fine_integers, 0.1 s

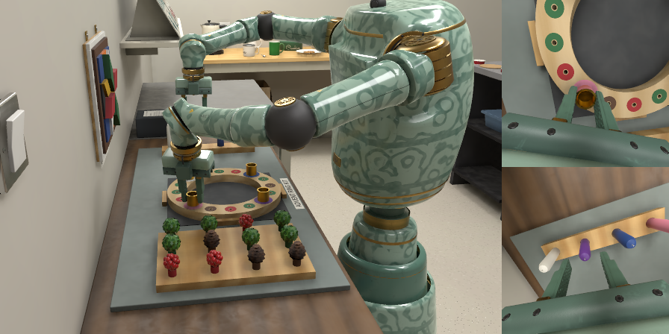R 502 -374 137, 0 0 -100, -100 8 0, 48. L 534 75 60, -7 -19 -98, -94 34 0, 28. Base. Camera 564 1165 557, -14 -92 -36, -99 16 0
50216,-37396,13669,-21269,23114,-1,4831,53432,7526,5979,17121,-24288,1725,2823,0,0,0

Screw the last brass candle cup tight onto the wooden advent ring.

50238,-37393,13647,-21273,23115,4,4831,53377,7520,5826,17120,-24277,1721,4023,-4,-11,-2
